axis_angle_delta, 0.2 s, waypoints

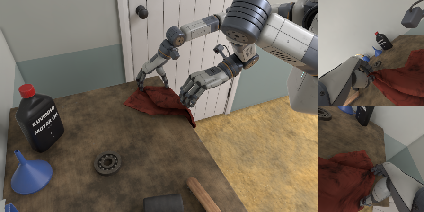R 584 -48 22, -12 7 -99, 93 36 -9, 89, tips 15 -6 124, 21 99 125, 4 97 125, -13 100 121, -27 97 106. L 415 131 134, 34 33 -88, -69 -54 -47, 3, tips 15 -47 122, 21 -65 125, 4 -65 124, -13 -63 121, -28 -64 109. Camera 346 736 661, 20 -71 -67, -96 -27 0

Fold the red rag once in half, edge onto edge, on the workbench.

right position: 2.1 1.4 -0.4; rotation: -0.32 0.45 -0.83 1.5; gripper: 9.2; thumb: 0.0 0.0 0.0; index: 0.0 0.0 0.0; middle: 0.0 0.6 0.0; ring: 0.0 0.0 0.0; little: -0.1 0.3 -0.2
left position: 2.0 1.3 -0.3; rotation: -0.68 -0.40 -0.62 0.1; gripper: 0.0; thumb: 0.3 -1.6 -0.8; index: 0.0 1.1 -0.3; middle: 0.0 0.3 -0.1; ring: 0.0 0.0 0.0; little: 0.0 0.0 0.0
